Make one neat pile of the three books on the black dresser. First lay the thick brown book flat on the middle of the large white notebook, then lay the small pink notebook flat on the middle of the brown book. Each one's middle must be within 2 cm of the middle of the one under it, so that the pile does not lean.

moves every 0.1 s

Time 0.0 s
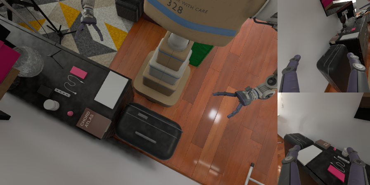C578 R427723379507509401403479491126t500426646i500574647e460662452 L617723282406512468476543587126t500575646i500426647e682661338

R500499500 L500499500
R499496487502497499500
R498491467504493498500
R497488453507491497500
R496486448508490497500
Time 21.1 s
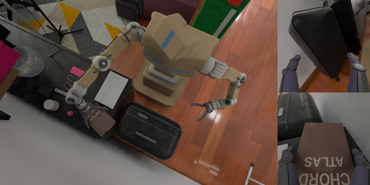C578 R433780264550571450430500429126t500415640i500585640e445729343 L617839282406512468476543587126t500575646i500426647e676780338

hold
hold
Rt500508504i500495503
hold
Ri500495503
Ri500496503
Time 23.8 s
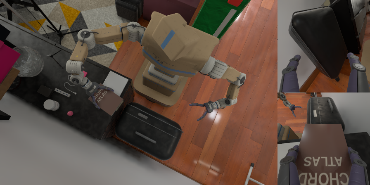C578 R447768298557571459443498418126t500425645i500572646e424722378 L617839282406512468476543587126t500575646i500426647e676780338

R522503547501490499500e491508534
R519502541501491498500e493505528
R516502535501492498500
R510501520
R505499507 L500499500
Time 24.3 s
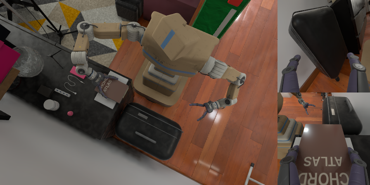C578 R454770315562571466453499412126t500425645i500572646e421725393 L617839282406512468476543587126t500575646i500426647e676780338

R502498501500499499500
hold
hold
hold
hold
R501497500
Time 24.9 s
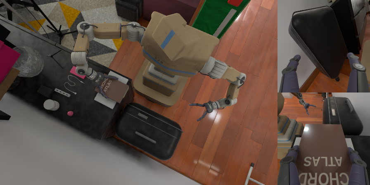C578 R454770315563571467454500411126t500425645i500572646e421725393 L617839282406512468476543587126t500575646i500426647e675780338

R501497499
hold
hold
hold
R498505501499500497500
R497513501498500495500
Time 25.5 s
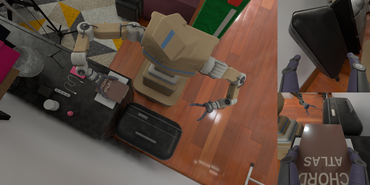C578 R455770314563570467454500411126t500425645i500572646e421726392 L617839282406512468476543587126t500575646i500426647e676780338

R497513501498500496500
R499508501
R500503501
hold
hold
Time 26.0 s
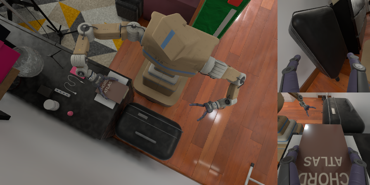C578 R454776314566567466454500411126t500425645i500572646e420729393 L617839282406512468476543587126t500575646i500426647e676780338

R501498501t500524506i500463506
Rt500508503i500488504
R501497501t500499500i500501500
Rt500497499i500503500
R500497501t500496498i500504499
R500496501t500490494i500510494
R501489501t500493496
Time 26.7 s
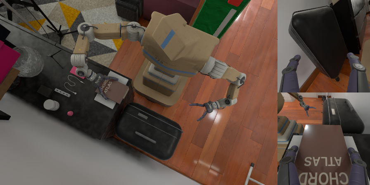C578 R454775314566567465454500411126t500421644i500577645e420729393 L617839282406512468476543587126t500575646i500426647e675780338

R501480501t500496497i500506496
R500472500t500501500
R500471500e502483496
R501481501
hold
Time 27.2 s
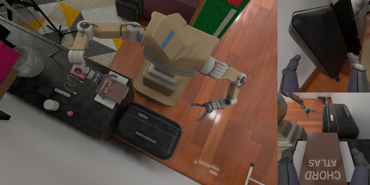C578 R454764314566567465454500411126t500416640i500584641e421723393 L617839282406512468476543587126t500575646i500426647e675780338

hold
hold
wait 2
L500498501
L500496501
Re500498499 L500495500e499497499
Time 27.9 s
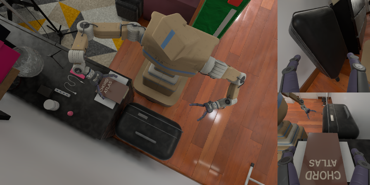C578 R454764314566567466454500411126t500416640i500584641e421723393 L617838282406512468476543587126t500575646i500426647e676780339

L500493500e499495498
R500500500e500495499 L500492501e499494498
Re500495499 L500491501e500493499
Re500494500 L500489500499500500500e500491499
Re500493500 L500488500e500490499
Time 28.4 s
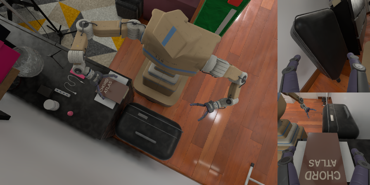C578 R454764314566567466454500411126t500416640i500584641e421720393 L617833281406512468476544587126t500575646i500426647e675776338

Re501492500 L501486501e500489500
Re501491500 L501485501e500488500
Re501491500 L500484500e500486500
Re501490500 L500483500e500485499
Re501489499 L500482501e500484499
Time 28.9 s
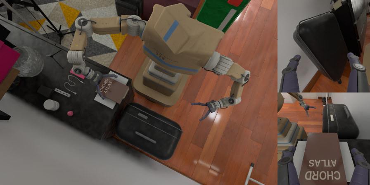C578 R454764314566567466454500411126t500416640i500584641e421715393 L617825281406512468476544587126t500575646i500426647e675769339

Re501488499 L500481501e500483500
Re501488499 L500481501e500482500
Re501487499 L500479500e500481500
Re501487498 L500478500e500481500
Re502487498 L500477501e500480500
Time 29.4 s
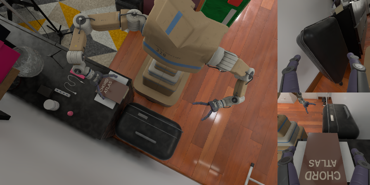C578 R454764314566566466454500411126t500416640i500584641e422708393 L617815281406512468476544587126t500575646i500426647e676759339

Re502487498 L500477501e500480500
Re502487497 L500477501e500480501
Re502488497 L500476501e501480501
Re502488497 L500476501e501479501
Re502487496 L501476500e501480501
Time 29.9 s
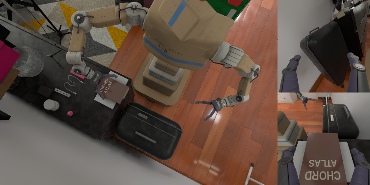C578 R454764314566566466454500411126t500416640i500584641e423701391 L617803281406512468476544587126t500575646i500426647e676747341

Re502488496 L501476500e501480501
Re502489496 L500477501e500481501
Re503489496 L500479501e499481499
Re503488495 L500479501e500480499
Re503488495 L500478501e500480499
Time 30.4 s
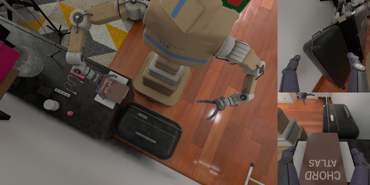C578 R454764314566566466454500411126t500416640i500584641e425694389 L617790281406512468476544587126t500575646i500426647e676736341

Re503489495 L500478501e500480499
Re504489494 L500478500e500480499
Re504490494 L501479501e500481499
Re504490494 L501479501e499481499
R501498501e504490494 L500480501e499481498
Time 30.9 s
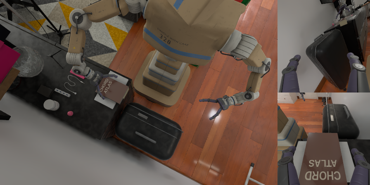C578 R454764314566566466454500411126t500416640i500584641e427688386 L617778281406512468476544587126t500575646i500426647e676725341

Re505490494 L500481501e499481497
Re505490493 L500482501e499481496
Re505491493 L500483501e498482496
Re505493494 L500484501e499484498
Re504495495 L500486501e500487499
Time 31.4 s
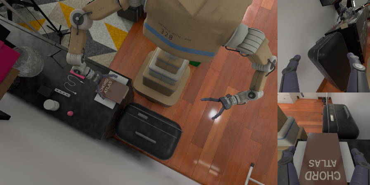C578 R454764314566566466454500411126t500416640i500584641e430683382 L617770282406512468476543587126t500575646i500426647e676715340

Re504496495 L500487500e500489499
Re504495496 L501487500e500490499
R500498501e503496496 L501489501e499492499
Re503497497 L500491501e499493499
L500493501e500494499
